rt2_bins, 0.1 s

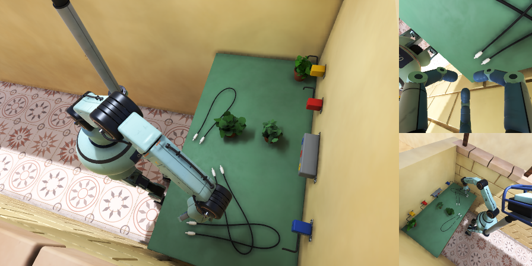R 452 -226 149, -42 -5 -91, 30 -95 -9, 33, tips 0 -24 132, 21 12 133, -21 12 132. Base. Camera 651 -341 1043, -26 42 -87, 95 28 -15

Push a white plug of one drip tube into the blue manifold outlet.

0 131 120 118 118 126 109 196 128 128 128 128 128 128 128 128 128 128 128 128
